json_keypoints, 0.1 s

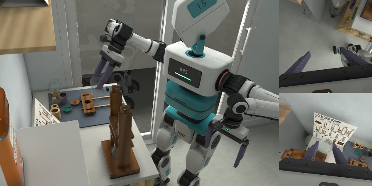R 555 -179 441, 53 -10 -84, -22 -97 -3, 56. L 329 369 267, 0 0 -100, 0 -100 0, 128. Base. Camera 1129 647 1042, -60 -58 -54, -72 69 5
{"right": {"points": [491.8, -166.9, 542.4, 563.9, -141.6, 442.3, 546.8, -215.7, 440.2]}, "left": {"points": [329.3, 369.0, 386.6, 329.2, 295.2, 266.5, 329.2, 443.2, 266.7]}, "base": [0.0, 0.0, 0.000]}

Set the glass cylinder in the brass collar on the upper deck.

{"right": {"points": [480.0, -119.3, 560.7, 551.4, -99.5, 460.3, 535.1, -166.1, 459.0]}, "left": {"points": [329.2, 369.3, 386.9, 329.1, 295.3, 266.9, 329.2, 443.3, 266.9]}}
